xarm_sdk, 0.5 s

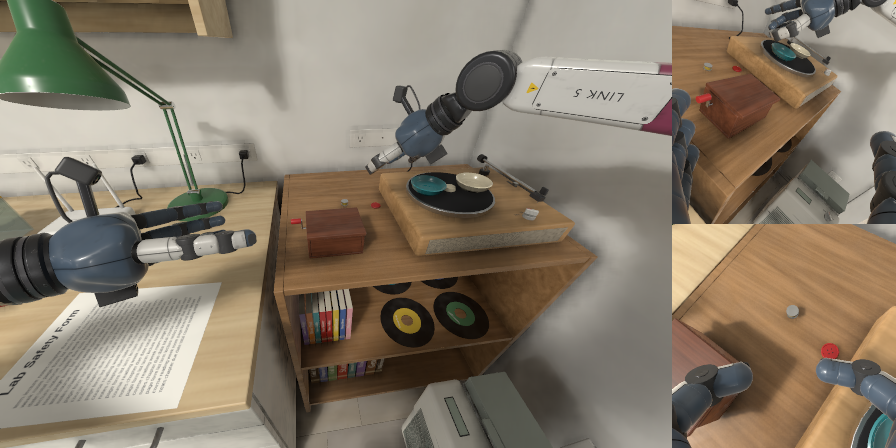R 812 -174 155, 50 45 -74, 64 -77 -3, 42, tips 0 -30 129, 23 103 129, 0 29 130, -23 103 129. L 596 102 178, 47 -86 -19, -78 -50 38, 126, tips 0 76 145, 23 -74 147, 0 -74 147, -23 -74 147. Camera 342 -12 371, 78 -10 -62, -13 -99 0
right.set_servo_cartesian([812.2, -173.7, 155.2, -177.4, -42.2, 37.8])
right.set_gripper_position(282)
right.move_thumb(0.0, -30.5, 129.0)
right.move_index(23.0, 102.6, 129.1)
right.move_middle(0.0, 29.1, 130.3)
right.move_ring(-23.0, 102.6, 129.1)
left.set_servo_cartesian([596.0, 102.3, 177.5, 116.5, -65.0, 4.0])
left.set_gripper_position(850)
left.move_thumb(0.0, 75.7, 144.9)
left.move_index(23.0, -74.1, 146.5)
left.move_middle(0.0, -74.1, 146.5)
left.move_ring(-23.0, -74.1, 146.5)

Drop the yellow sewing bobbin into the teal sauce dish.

right.set_servo_cartesian([891.1, -117.6, 103.5, -182.1, -32.2, 43.2])
right.move_thumb(0.0, -30.6, 129.0)
right.move_index(23.0, 102.6, 129.0)
right.move_middle(0.0, 29.4, 130.4)
right.move_ring(-23.0, 102.6, 129.0)
left.set_servo_cartesian([596.0, 102.6, 177.0, 116.4, -65.0, 4.1])
